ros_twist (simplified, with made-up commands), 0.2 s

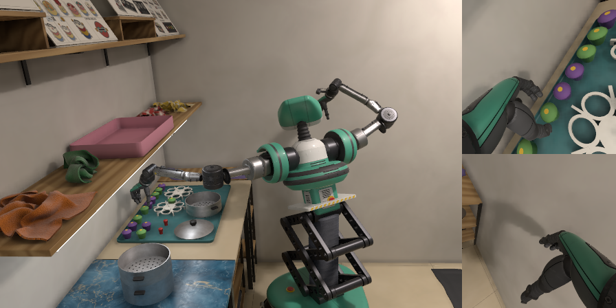R 418 -325 344, 1 0 -100, 100 0 1, 96, tips 15 -12 123, 21 106 124, 4 106 125, -13 107 122, -28 104 102. L 421 788 68, 0 0 -100, -86 -51 0, 56, tips 15 -11 125, 24 -83 126, 7 -83 125, -10 -40 66, -22 -39 59. Base. Camera -1439 1052 885, 88 -36 -31, -41 -91 -8

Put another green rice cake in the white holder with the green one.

right_twist: {linear: {x: 0.000, y: 0.000, z: 0.000}, angular: {x: 0.00, y: 0.00, z: 0.00}}
right_gripper: {position: 0.096}
right_thumb: {thumb_x: 0.000, thumb_y: 0.000, thumb_z: 0.000}
right_index: {index_x: 0.000, index_y: 0.000, index_z: 0.000}
right_middle: {middle_x: 0.000, middle_y: 0.000, middle_z: 0.000}
right_ring: {ring_x: 0.000, ring_y: 0.000, ring_z: 0.000}
right_little: {little_x: 0.000, little_y: 0.000, little_z: 0.000}
left_twist: {linear: {x: 0.005, y: -0.005, z: -0.035}, angular: {x: 0.00, y: 0.00, z: 0.00}}
left_gripper: {position: 0.056}
left_thumb: {thumb_x: 0.000, thumb_y: 0.000, thumb_z: 0.000}
left_index: {index_x: 0.000, index_y: 0.000, index_z: 0.000}
left_middle: {middle_x: 0.000, middle_y: 0.000, middle_z: 0.000}
left_ring: {ring_x: 0.000, ring_y: 0.000, ring_z: 0.000}
left_little: {little_x: 0.000, little_y: 0.000, little_z: 0.000}
cmd_vel: {linear: {x: 0.000, y: 0.000}, angular: {z: 0.00}}
